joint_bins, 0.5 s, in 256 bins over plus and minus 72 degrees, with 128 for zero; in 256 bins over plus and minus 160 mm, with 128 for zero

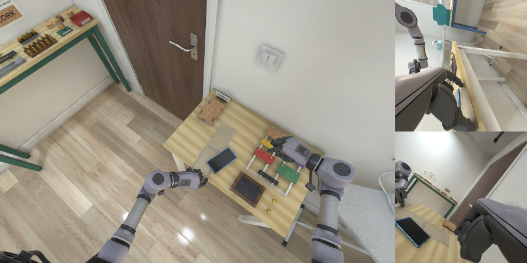R joints 16 20 67 -89 74 90, 530 -187 172, 22 52 -83, 32 76 56, 0, tips 21 44 80, 20 46 124, 5 43 75, -11 40 66, -27 38 60. L joints -16 1 86 -113 53 31, 377 68 16, 69 -18 -70, 17 98 -8, 52, tips 13 0 125, 25 -92 126, 5 -44 64, -12 -41 58, -27 -39 52. Torso joints 635. Base. Head 18 65. Camera 218 19 846, 40 13 -91, 31 -95 0

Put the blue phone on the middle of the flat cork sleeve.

128 128 128 128 128 128 0 128 128 128 128 128 128 128 128 128 128 128 128 128 128 128 127 129 129 129 129 127 155 128 141 128 129 114 128 128 128 133 128 130 133 129 129 133 128 128 128 128 128 128
